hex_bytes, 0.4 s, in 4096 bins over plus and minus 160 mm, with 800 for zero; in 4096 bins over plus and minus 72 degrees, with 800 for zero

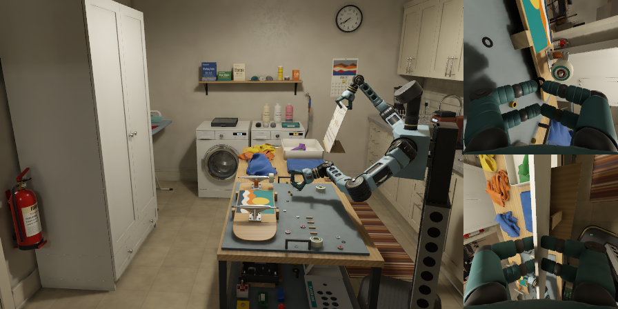R 726 327 2300, -43 90 8, 89 44 -16, 0, tips 19 -7 107, 19 6 108, -19 6 108, -19 -7 108. L 311 648 1780, -92 37 13, -33 -90 28, 4, tips 19 9 110, 19 -12 110, -19 -7 107, -19 6 107. Base. Camera 738, 0 26 96, 100 1 0

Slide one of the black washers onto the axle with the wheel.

800800800800800800FFF8008008008008008008008008008008008007858F59476EC86A7C3FFF800800800800800800800800800800800800800800800
